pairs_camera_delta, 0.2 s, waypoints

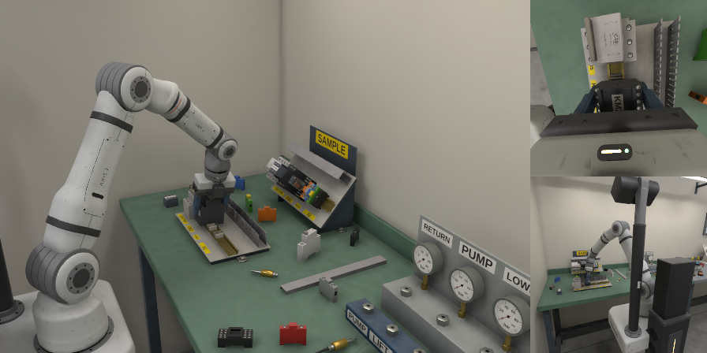R -164 100 1541, -20 83 52, 90 -6 44, 72. Base. Camera 1595, -1 -93 -37

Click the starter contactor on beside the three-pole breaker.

position x=-3 y=+3 z=-1 rotation rx=+0.0 ry=+0.0 rz=+0.0 grip=-12 | base forward=+0 left=+0 turn_left=+0.0
